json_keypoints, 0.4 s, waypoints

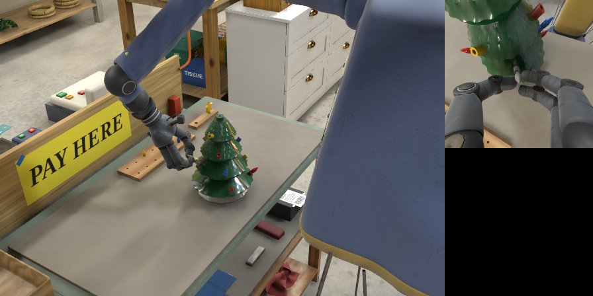R 697 -202 136, -45 -30 -84, -35 93 -15, 4, tips 0 -15 159, 15 13 160, -15 10 159. Base. Camera -152 899 1070, 46 -70 -54, -85 -53 -3
{"arm": {"points": [750.5, -165.7, 236.8, 701.0, -213.1, 137.5, 692.6, -190.9, 134.0], "thumb": [0.0, -15.0, 158.5], "index": [15.2, 13.0, 160.3], "middle": [-15.2, 10.0, 159.4]}, "base": [0.0, 0.0, 0.000]}

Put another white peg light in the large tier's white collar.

{"arm": {"points": [745.5, -170.1, 230.9, 695.8, -217.0, 131.6, 687.9, -195.9, 128.2], "thumb": [0.0, -14.2, 157.8], "index": [15.2, 11.8, 159.1], "middle": [-15.2, 10.1, 159.4]}}
